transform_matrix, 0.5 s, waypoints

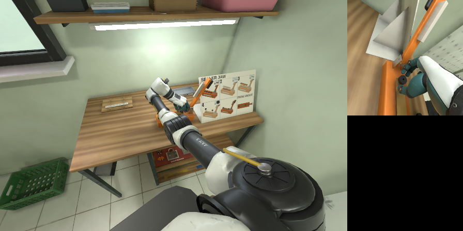R 520 -424 887, -10 -11 -99, -65 -74 15, 31, tips 15 24 125, 24 70 126, 6 70 125, -10 40 66, -21 39 60. Base. Head -34 45. Camera 78 -49 1449, 56 -39 -73, -56 -83 2
matrix: 0.749 -0.655 -0.099 0.520 -0.662 -0.742 -0.107 -0.424 -0.003 0.146 -0.989 0.887; gripper: 0.031; thumb: 0.015 0.024 0.125; index: 0.024 0.070 0.126; middle: 0.006 0.070 0.125; ring: -0.010 0.040 0.066; little: -0.021 0.039 0.060
base: 0.000 0.000 0.000
head: -0.595 0.787

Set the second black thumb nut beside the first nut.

matrix: 0.764 -0.638 -0.098 0.520 -0.646 -0.756 -0.107 -0.424 -0.006 0.145 -0.989 0.888; gripper: 0.019; thumb: 0.015 0.030 0.125; index: 0.024 0.064 0.126; middle: 0.006 0.065 0.125
base: 0.000 0.000 0.001
head: -0.592 0.788
